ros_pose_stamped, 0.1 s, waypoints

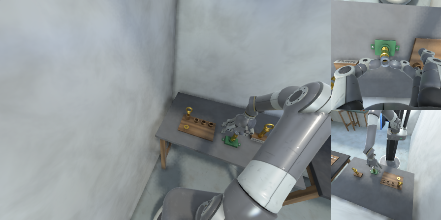R 595 -254 128, 0 0 -100, 25 97 0, 21, tips 0 -25 158, 30 95 176, 0 19 160, -30 95 176. Base. Camera 19 167 906, 68 9 -73, 13 -99 0
pose: {position: {x: 0.5947, y: -0.2542, z: 0.1284}, orientation: {x: 0.127, y: 0.992, z: 0.000, w: 0.001}}
gripper: {position: 0.0210}
thumb: {thumb_x: 0.0000, thumb_y: -0.0250, thumb_z: 0.1581}
index: {index_x: 0.0303, index_y: 0.0946, index_z: 0.1763}
middle: {middle_x: 0.0000, middle_y: 0.0194, middle_z: 0.1603}
ring: {ring_x: -0.0303, ring_y: 0.0950, ring_z: 0.1760}
base: {forward: 0.0000, left: 0.0000, turn_left: 0.000}

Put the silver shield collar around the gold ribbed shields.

pose: {position: {x: 0.5929, y: -0.2555, z: 0.1252}, orientation: {x: 0.127, y: 0.992, z: -0.001, w: 0.001}}
gripper: {position: 0.0063}
thumb: {thumb_x: 0.0000, thumb_y: -0.0210, thumb_z: 0.1562}
index: {index_x: 0.0303, index_y: 0.0955, index_z: 0.1757}
middle: {middle_x: 0.0000, middle_y: 0.0140, middle_z: 0.1580}
ring: {ring_x: -0.0303, ring_y: 0.0951, ring_z: 0.1760}
base: {forward: 0.0007, left: 0.0000, turn_left: 0.000}
